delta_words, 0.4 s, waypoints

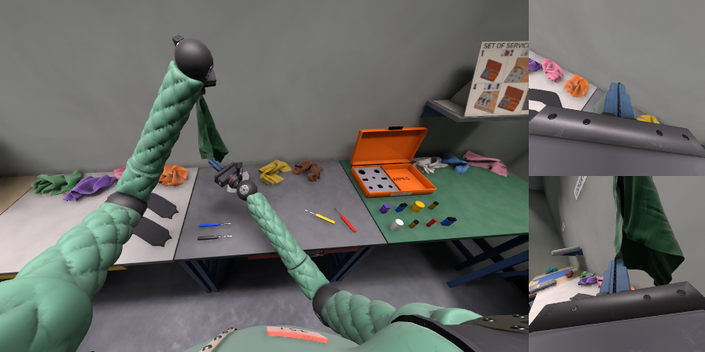R -232 503 603, -77 -27 58, 60 0 80, 2. L -240 217 666, -33 56 76, 92 0 40, 2. Base. Head -5 44. Camera 1581, 0 70 71, 100 0 0

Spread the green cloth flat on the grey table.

R right 15 up 10 near 37 tipnear 7 ccw 1 tipright 10 close 2 L right 7 down 9 away 2 tipnear 7 cw 2 tipright 3 close 2 B500500500
